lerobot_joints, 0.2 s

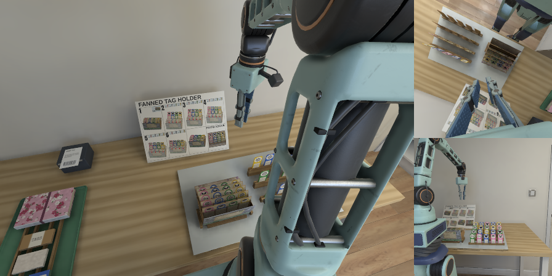R joints 23 10 7 103 -1 67 -55, 441 -120 382, 0 1 -100, -63 77 1, 20. Torso joints 444. Base. Head -15 45. Camera -1 114 783, 68 -18 -71, -26 -97 0
{"j1.pos": 23.1, "j2.pos": 9.7, "j3.pos": 7.4, "j4.pos": 103.4, "j5.pos": -1.0, "j6.pos": 67.4, "j7.pos": -54.8, "grip.pos": 15, "t1.pos": 443.9, "forward.pos": 0.0, "left.pos": 0.0, "turn_left.pos": 0.0, "pan.pos": -15.0, "tilt.pos": 45.1}

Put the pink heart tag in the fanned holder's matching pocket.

{"j1.pos": 26.9, "j2.pos": 12.9, "j3.pos": 6.4, "j4.pos": 103.1, "j5.pos": -1.8, "j6.pos": 63.9, "j7.pos": -68.7, "grip.pos": 15, "t1.pos": 443.9, "forward.pos": 0.0, "left.pos": 0.0, "turn_left.pos": 0.0, "pan.pos": -14.9, "tilt.pos": 45.1}
